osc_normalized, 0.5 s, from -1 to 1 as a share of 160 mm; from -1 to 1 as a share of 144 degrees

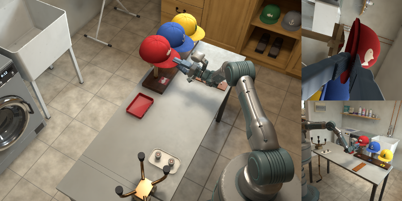R 752 -371 245, 97 20 11, -11 -1 99, 5. Base. Camera 67 609 1422, 40 -45 -80, -75 -66 0

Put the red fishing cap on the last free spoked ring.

[0.005, -0.005, -0.431, 0.002, 0.001, 0.002, 0.99, 0.000, 0.000, 0.000]
